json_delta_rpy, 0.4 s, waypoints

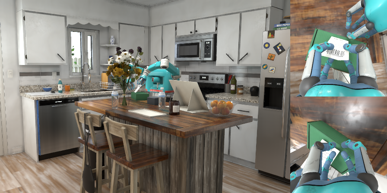R 495 -55 1051, 2 42 -91, -73 -61 -30, 23, tips 0 -18 122, 18 0 122, 0 18 122, -19 0 122. L 423 12 1106, 55 -13 -83, 43 -81 41, 35, tips 0 25 123, 24 0 123, 0 -24 123, -25 0 123. Base. Camera 2560 2239 1340, -70 -70 -12, -71 71 0

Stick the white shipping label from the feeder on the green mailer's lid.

{"right": {"position": {"x": -12.4, "y": 24.3, "z": 3.9}, "rotation": {"roll": 1.9, "pitch": 0.0, "yaw": 1.3}, "grip": 0.16, "thumb": {"thumb_x": 0.0, "thumb_y": -1.2, "thumb_z": 1.2}, "index": {"index_x": -0.1, "index_y": 0.0, "index_z": 1.0}, "middle": {"middle_x": 0.0, "middle_y": -0.2, "middle_z": 1.0}, "ring": {"ring_x": 0.5, "ring_y": 0.0, "ring_z": 1.0}}, "left": {"position": {"x": -11.5, "y": 6.4, "z": -33.0}, "rotation": {"roll": -0.1, "pitch": -0.1, "yaw": 0.0}, "thumb": {"thumb_x": 0.0, "thumb_y": -0.9, "thumb_z": -0.6}, "index": {"index_x": -0.5, "index_y": 0.0, "index_z": -0.2}, "middle": {"middle_x": 0.0, "middle_y": -0.8, "middle_z": 0.1}, "ring": {"ring_x": -0.1, "ring_y": 0.0, "ring_z": -0.1}}, "base": {"forward": -0.1, "left": 0.0, "turn_left": 0.0}}
